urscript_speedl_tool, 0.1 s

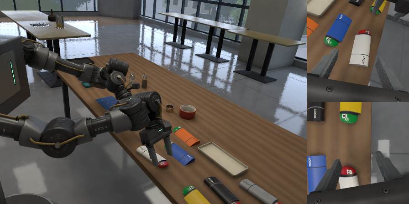R 74 559 686, 32 92 -22, -68 6 -73, 66. L -14 533 867, 58 63 -52, -69 4 -72, 74. Camera 647, 3 45 89, 100 -7 0

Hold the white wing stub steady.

speedl(in_tool([-0.038, -0.041, 0.010, -0.22, -0.11, 0.05]), a=5) # right
rq_move(102) # right
speedl(in_tool([-0.033, 0.034, 0.154, -0.10, -0.21, 0.01]), a=5) # left
rq_move(83) # left
